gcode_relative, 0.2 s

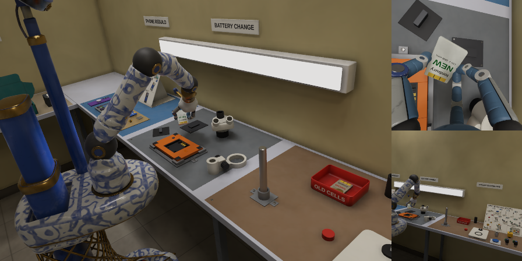R 451 347 108, -1 57 -82, 100 -6 -5, 30, tips 0 -57 146, 5 3 146, -5 3 146. Base. Camera 191 -1007 715, 19 87 -45, 96 -27 -12

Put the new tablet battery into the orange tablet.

G91 G1 X-13.1 Y-12.2 Z1.5 A0.2 B-7.6 C11.0 S35.7
